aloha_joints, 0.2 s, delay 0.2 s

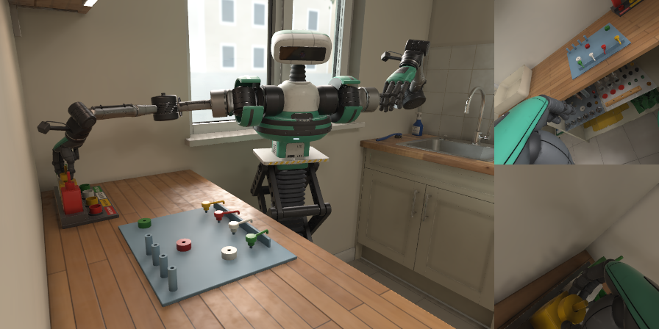R joints 119 101 -110 60 46 -96 96, 168 -831 132, -1 -2 -100, -75 -66 2, 32, tips 15 23 124, 24 70 125, 6 70 125, -10 43 55, -22 42 51. L joints 113 91 -70 129 127 -84 -15, 298 237 337, 0 0 -100, -46 89 0, 96, tips 15 12 123, 21 -106 124, 4 -106 125, -13 -107 122, -28 -104 102. Torso joints 300. Base. Camera 1295 -510 438, -94 23 -26, 24 97 0
[1.972, 1.590, -1.219, 2.249, 2.223, -1.467, -0.266, 1.00, 0.015, 0.012, 0.123, 0.021, -0.106, 0.124, 0.004, -0.106, 0.125, -0.013, -0.107, 0.122, -0.028, -0.104, 0.102, 2.071, 1.768, -1.919, 1.052, 0.799, -1.675, 1.677, 0.33, 0.015, 0.023, 0.124, 0.024, 0.070, 0.125, 0.006, 0.070, 0.125, -0.010, 0.043, 0.055, -0.022, 0.042, 0.051, 0.300, 0.000, 0.000, 0.000]

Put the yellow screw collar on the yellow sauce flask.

[1.974, 1.594, -1.217, 2.251, 2.227, -1.469, -0.265, 1.00, 0.015, 0.012, 0.123, 0.021, -0.106, 0.124, 0.004, -0.106, 0.125, -0.013, -0.107, 0.122, -0.028, -0.104, 0.102, 2.103, 1.898, -1.865, 1.210, 0.733, -1.580, 1.452, 0.40, 0.015, 0.020, 0.124, 0.024, 0.074, 0.125, 0.006, 0.073, 0.125, -0.010, 0.044, 0.055, -0.021, 0.041, 0.051, 0.300, 0.000, 0.000, 0.000]
